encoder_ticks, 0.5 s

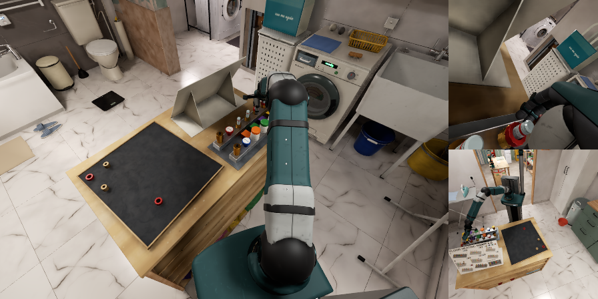R joints 23 57 68 17 0, 740 -266 84, 0 0 -100, 92 -38 0, 44, tips 16 17 125, 24 76 126, 6 76 125. Torso joints 713. Base. Head -18 52. Camera 12 149 778, 59 -19 -79, -31 -95 0
2305,2700,2827,2241,2048,44,16,17,125,24,76,126,6,76,125,713,0,0,2048,1841,2638

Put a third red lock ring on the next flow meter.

2298,2642,2858,2268,2049,43,16,17,125,23,76,126,6,77,125,713,0,0,2048,1842,2638
